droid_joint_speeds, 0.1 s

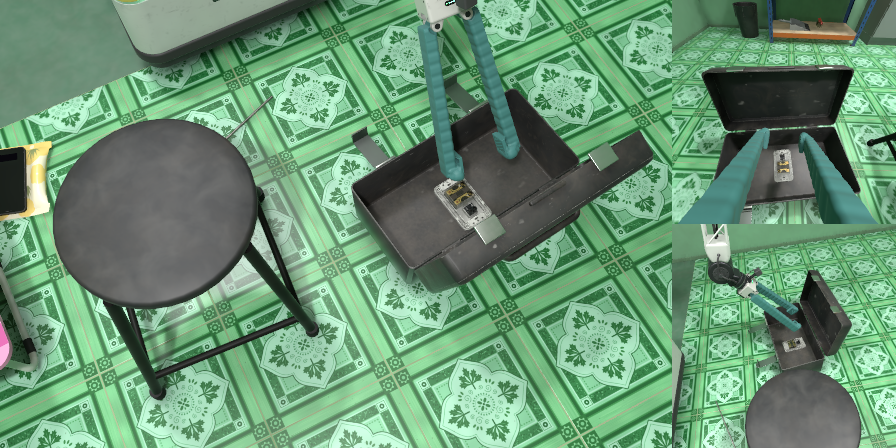R joints -20 66 123 17 -47 9, 903 217 218, 62 0 -79, -6 -100 -5, 78. Torso joints 189. Camera 1339 -231 1315, -36 14 -92, 44 90 -4

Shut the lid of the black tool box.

[-0.11, -0.21, -0.09, 0.54, 0.22, 0.27, 0.59, 0.000]
